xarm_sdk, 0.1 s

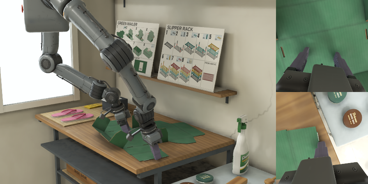R 435 -230 18, 30 5 -95, 19 -98 1, 0. L 369 96 19, 34 -6 -94, -19 -98 0, 74. Base. Camera -10 -1869 695, 21 95 -23, 98 -22 0
right.set_servo_cartesian([435.2, -230.1, 17.5, 179.6, -17.9, 11.2])
right.set_gripper_position(0)
left.set_servo_cartesian([369.3, 95.8, 18.7, -180.0, -20.2, -10.8])
left.set_gripper_position(673)
base.move(0.0, 0.0, 0.0)

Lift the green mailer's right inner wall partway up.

right.set_servo_cartesian([432.6, -222.7, 34.2, 184.6, -17.9, 9.7])
left.set_servo_cartesian([366.2, 96.5, 10.1, -180.0, -20.0, -11.3])
left.set_gripper_position(674)
base.move(-0.1, 0.0, 0.0)
